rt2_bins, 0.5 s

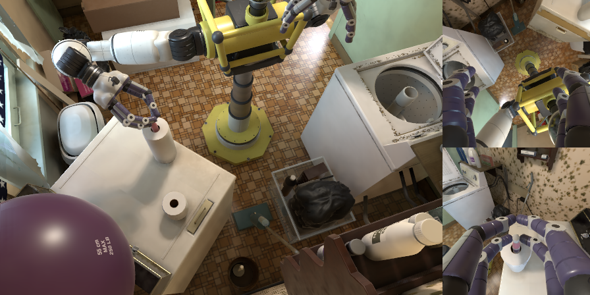R 431 -581 378, 61 61 -50, 71 -71 0, 0, tips 30 -11 234, 29 12 234, -29 20 234, -29 -22 234. L 395 84 606, 0 0 -100, -48 -87 0, 202, tips 29 117 235, 29 -117 235, -29 -117 235, -29 117 235. Camera 1101 -515 1452, -39 13 -91, 31 95 0

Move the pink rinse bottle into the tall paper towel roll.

0 128 128 89 128 128 128 255 128 128 128 128 128 128 128 128 128 128 128 128 128 128 128 128 128 128 0 128 128 128 128 128 128 128 128 128 128 128 128
